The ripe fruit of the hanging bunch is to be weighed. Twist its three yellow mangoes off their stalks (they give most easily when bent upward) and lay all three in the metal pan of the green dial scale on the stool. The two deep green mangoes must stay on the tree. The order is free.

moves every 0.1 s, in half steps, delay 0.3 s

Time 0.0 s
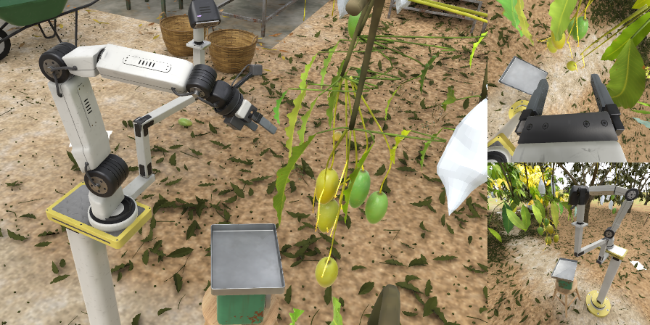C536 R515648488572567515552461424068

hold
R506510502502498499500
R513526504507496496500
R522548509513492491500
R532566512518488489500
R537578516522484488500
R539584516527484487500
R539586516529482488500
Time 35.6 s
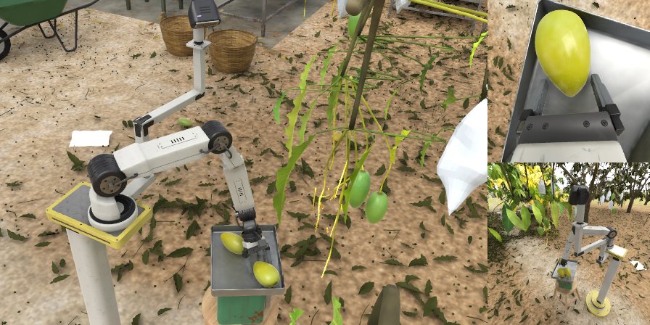C536 R522807523526584452412501453068

R489452522
R489440524498500499500
R489424524492500498500
R490414520487500494500
R491416516485500493500
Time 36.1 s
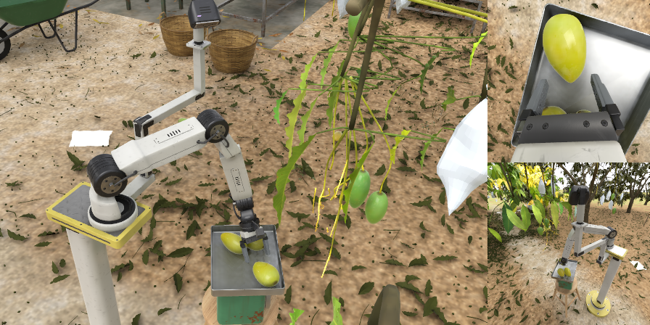C536 R519796528526583452412501453068

R492424512485500493500
R495442509487500494500
R498460506491500495500
R499480504
hold
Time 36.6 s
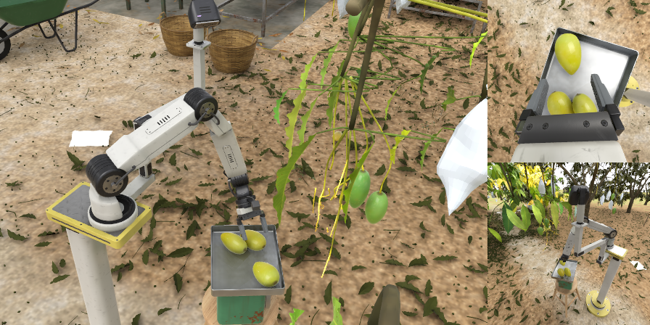C536 R517776532531576442412500453068

hold
R501500498
hold
hold
hold
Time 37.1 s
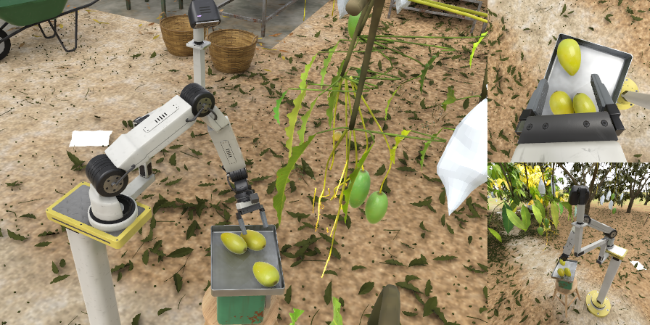C536 R517773532532574441412500453068

hold
hold
hold
hold
hold
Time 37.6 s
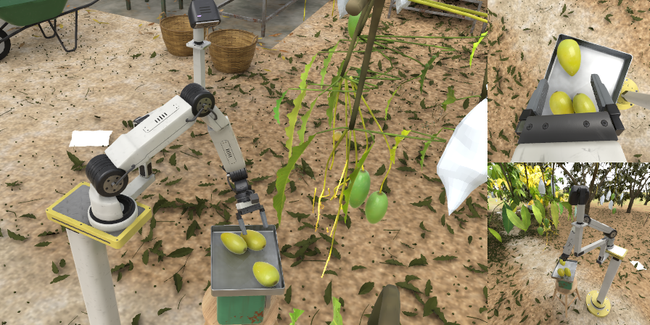C536 R517773532532574441412500453068

done
